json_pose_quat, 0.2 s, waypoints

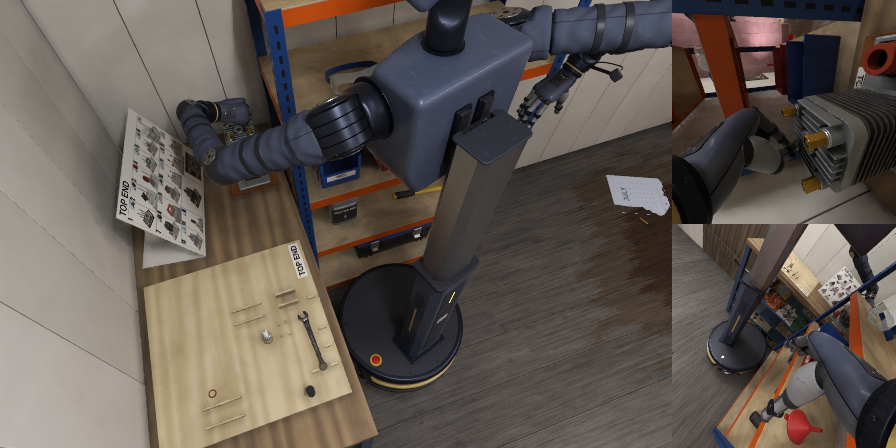R 17 -466 243, 0 0 -100, 13 99 0, 96, tips 15 -12 123, 21 106 124, 4 106 125, -13 107 122, -28 104 102. L 633 211 189, 61 -47 -64, 61 79 1, 0, tips 24 -43 121, 16 -57 127, 7 -45 63, -10 -43 56, -23 -42 51. Base. Camera -420 559 1135, 47 -30 -83, -58 -81 -4
{"right": {"position": [0.017, -0.466, 0.243], "rotation": [0.001, -0.066, -0.998, -0.001], "gripper": 0.096, "thumb": [0.015, -0.012, 0.123], "index": [0.021, 0.106, 0.124], "middle": [0.004, 0.106, 0.125], "ring": [-0.013, 0.107, 0.122], "little": [-0.028, 0.104, 0.102]}, "left": {"position": [0.633, 0.211, 0.189], "rotation": [0.404, 0.296, 0.855, -0.132], "gripper": 0.000, "thumb": [0.024, -0.043, 0.121], "index": [0.016, -0.057, 0.127], "middle": [0.007, -0.045, 0.063], "ring": [-0.010, -0.043, 0.056], "little": [-0.023, -0.042, 0.051]}, "base": [0.000, 0.000, 0.000]}

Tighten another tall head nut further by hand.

{"right": {"position": [0.018, -0.467, 0.243], "rotation": [0.001, -0.064, -0.998, -0.002]}, "left": {"position": [0.633, 0.210, 0.187], "rotation": [0.400, 0.292, 0.859, -0.132], "gripper": 0.012, "thumb": [0.018, -0.026, 0.123], "index": [0.015, -0.070, 0.125], "middle": [0.007, -0.045, 0.067], "ring": [-0.010, -0.042, 0.060], "little": [-0.023, -0.040, 0.055]}, "base": [0.000, 0.000, 0.001]}
